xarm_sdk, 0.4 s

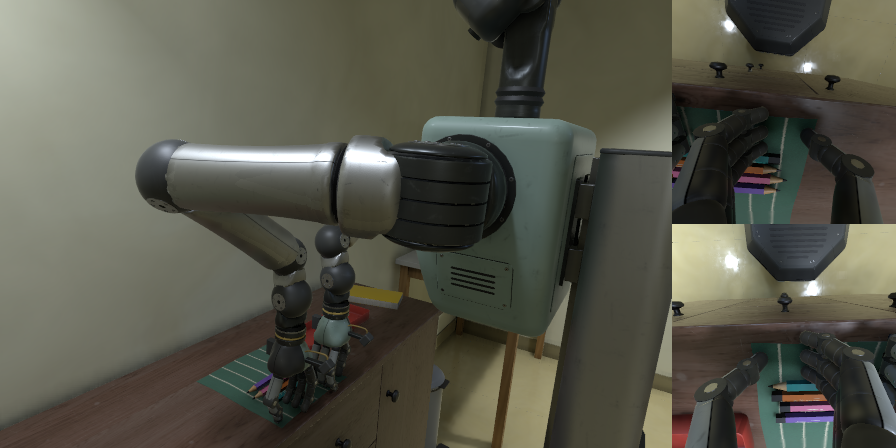R 394 -72 818, 0 0 -100, -6 100 0, 36, tips 0 -28 145, 23 26 147, 0 26 146, -23 27 146. L 395 80 818, 1 0 -100, -5 100 0, 36, tips 0 28 145, 23 -26 146, 0 -26 146, -23 -26 146. Base. Camera -110 682 1359, 55 -81 -21, -82 -57 5
right.set_servo_cartesian([394.0, -72.1, 817.8, 180.0, -0.3, -176.5])
right.set_gripper_position(243)
right.move_thumb(0.0, -27.7, 144.6)
right.move_index(23.0, 26.4, 146.7)
right.move_middle(0.0, 26.1, 146.3)
right.move_ring(-23.0, 26.5, 146.4)
left.set_servo_cartesian([395.0, 80.4, 817.6, -179.8, 0.5, -177.0])
left.set_gripper_position(245)
left.move_thumb(0.0, 28.1, 144.6)
left.move_index(23.0, -26.0, 146.3)
left.move_middle(0.0, -25.9, 146.3)
left.move_ring(-23.0, -26.1, 146.4)
base.move(0.0, 0.0, 0.0)

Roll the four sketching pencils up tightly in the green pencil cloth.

right.set_servo_cartesian([394.6, -68.7, 814.5, 179.8, -0.4, -176.5])
right.set_gripper_position(113)
right.move_thumb(0.0, -12.8, 140.6)
right.move_index(23.0, 18.2, 145.1)
right.move_middle(0.0, 18.7, 144.8)
right.move_ring(-23.0, 18.6, 144.8)
left.set_servo_cartesian([395.7, 77.3, 814.9, -179.8, 0.5, -176.5])
left.set_gripper_position(117)
left.move_thumb(0.0, 13.9, 140.6)
left.move_index(23.0, -18.4, 144.7)
left.move_middle(0.0, -18.4, 144.8)
left.move_ring(-23.0, -18.1, 144.9)
base.move(0.0, -0.1, 0.0)
